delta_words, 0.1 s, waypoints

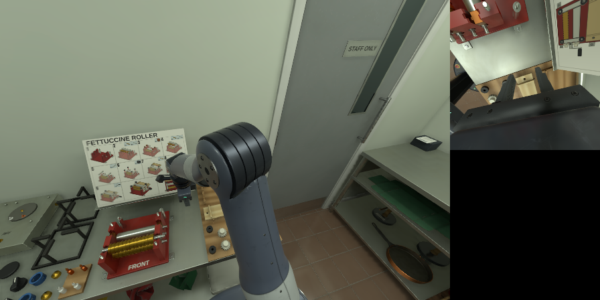R -165 586 444, -4 99 14, -26 -15 95, 44. Base. Camera 749, 0 59 81, 100 0 0

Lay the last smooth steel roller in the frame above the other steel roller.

R right 50 down 9 away 79 tipaway 0 open 1 B500500500
